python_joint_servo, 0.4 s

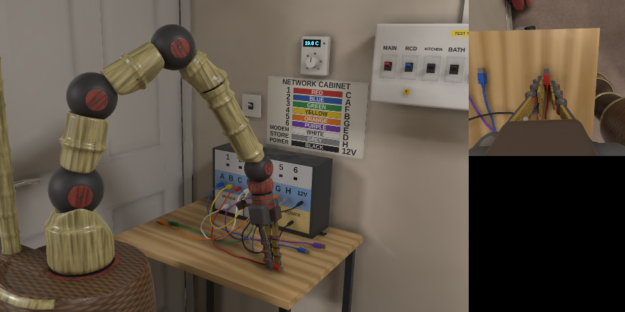R joints 33 13 37 99 -20 26 78, 445 -323 28, -1 -18 -98, -100 6 0, 13. Torso joints 177. Camera -710 -880 678, 83 49 -25, 51 -86 1
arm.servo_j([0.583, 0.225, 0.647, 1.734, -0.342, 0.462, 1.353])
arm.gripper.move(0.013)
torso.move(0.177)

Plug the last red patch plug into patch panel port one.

arm.servo_j([0.560, 0.139, 0.583, 1.782, -0.274, 0.543, 1.173])
arm.gripper.move(0.000)
